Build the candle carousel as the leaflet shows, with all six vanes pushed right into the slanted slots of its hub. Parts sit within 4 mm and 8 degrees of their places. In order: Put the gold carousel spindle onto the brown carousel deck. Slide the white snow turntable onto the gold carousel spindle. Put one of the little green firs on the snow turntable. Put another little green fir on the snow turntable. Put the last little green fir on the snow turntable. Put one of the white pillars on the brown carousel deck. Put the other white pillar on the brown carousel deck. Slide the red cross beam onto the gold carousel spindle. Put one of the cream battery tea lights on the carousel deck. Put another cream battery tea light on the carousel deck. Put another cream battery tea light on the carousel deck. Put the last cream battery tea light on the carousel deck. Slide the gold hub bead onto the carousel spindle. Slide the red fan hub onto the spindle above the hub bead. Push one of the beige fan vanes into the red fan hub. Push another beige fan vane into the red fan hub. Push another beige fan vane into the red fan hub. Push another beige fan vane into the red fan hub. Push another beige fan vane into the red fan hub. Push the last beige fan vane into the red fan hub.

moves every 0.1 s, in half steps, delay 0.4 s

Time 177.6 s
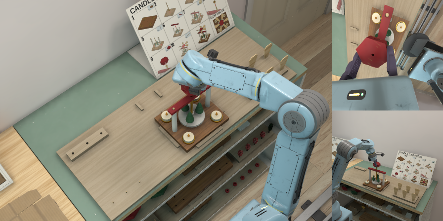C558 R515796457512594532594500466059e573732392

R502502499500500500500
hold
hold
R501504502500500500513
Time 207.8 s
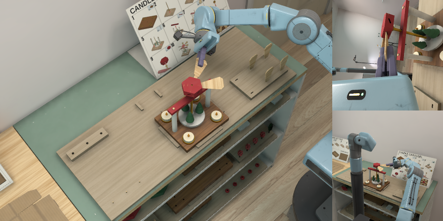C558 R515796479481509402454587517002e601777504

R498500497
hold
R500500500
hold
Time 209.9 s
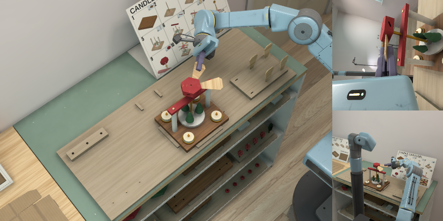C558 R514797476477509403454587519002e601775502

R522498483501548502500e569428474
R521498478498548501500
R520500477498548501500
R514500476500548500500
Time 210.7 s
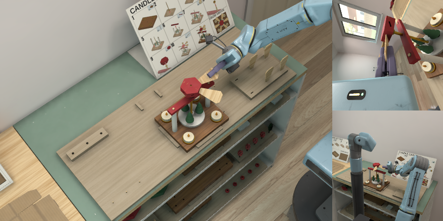C558 R523797469424509435473586543002e626746492

R503498490500522500500
R501500494498512501500
hold
hold
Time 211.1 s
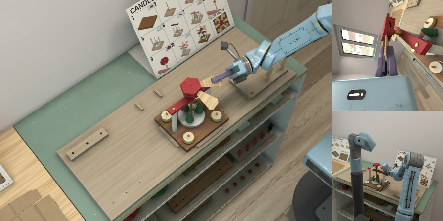C558 R525797464409509461488587549002e631737479

R499498498500500500500
hold
hold
R500500500500500500519
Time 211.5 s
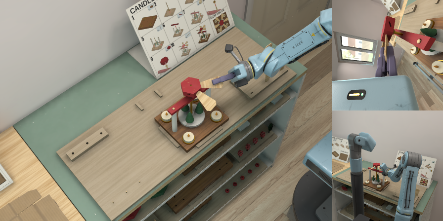C558 R525797463406509468492587549002e632735474

hold
hold
hold
hold
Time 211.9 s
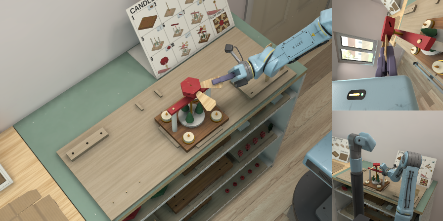C558 R525797463406509468492587549002e632735474

hold
R498508504
R497512510
R505506519
R514496527
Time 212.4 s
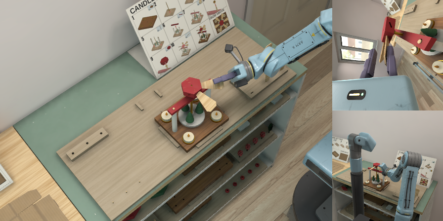C558 R525797463406509468492587549025e632735474

R522484541
R529476551502498499500
R535480554511492494500
R536492553519484488497
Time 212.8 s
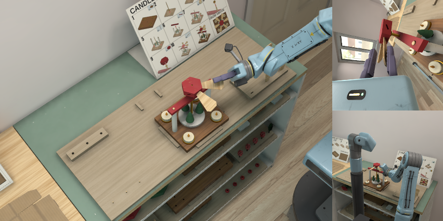C558 R526798465406509468492587549025e631736475

R533508543526476482500
R530520532534472476500
R527524528536470475500
R529524531538470473500e493500498
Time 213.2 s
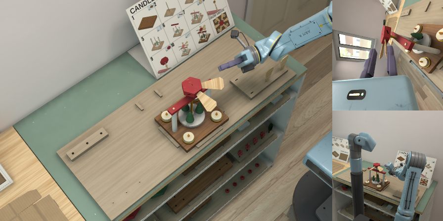C558 R533794476408514465492584553025e638733477

R531528534538468470500e482500486
R533528533539466469500e479504489
R535530536542464470500
R536528540544462468500
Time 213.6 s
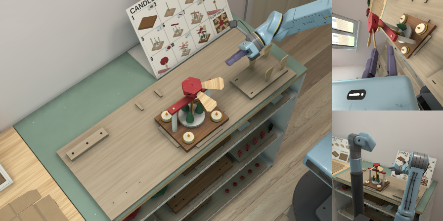C558 R539798484421539453492570571022e642733479

R536528540544462468500
R536528540544462468500
R538526542544462468500
R536526543544462468500
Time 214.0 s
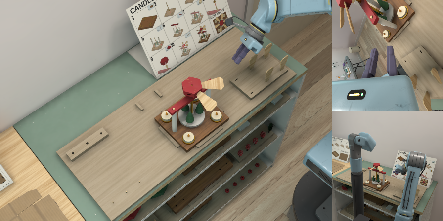C558 R547804492445568452484548586022e638734477

R536524543544464468500
R536522543544462468500
R534524544544462468500
R532528541541464471500
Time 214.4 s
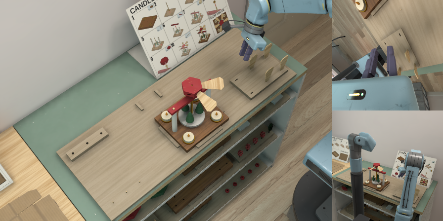C558 R555809501476591467467524591022e633735477

R527530535536470475500
R516532521522480483500
R508532507509490493500
R503520500
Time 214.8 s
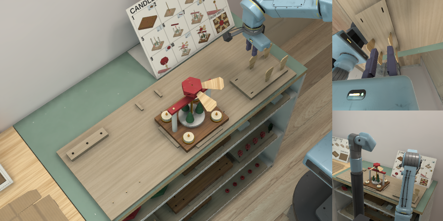C558 R562814510500600492448507585022e629737475

hold
hold
hold
hold
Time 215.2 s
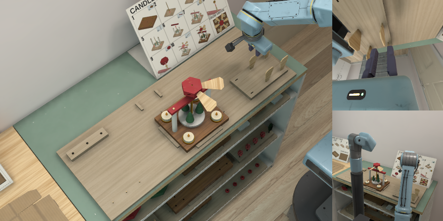C558 R566821516513599511436500577022e625738474

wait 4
R500516497
R504532495
R504542495
R502542496502500499500
R500538497
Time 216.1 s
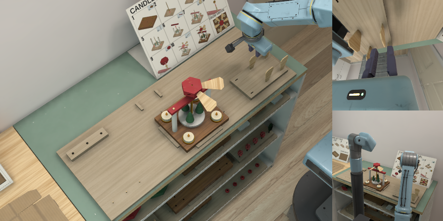C558 R566821515513599511436500577022e625738474

R502530499
R503522498
R502512496
hold
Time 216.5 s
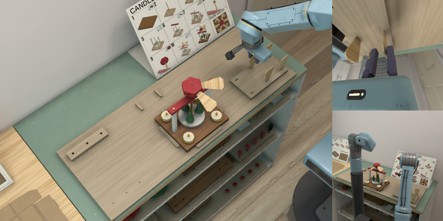C558 R566830514513598512436500577022e623740474

hold
R500500500500500500478
hold
hold
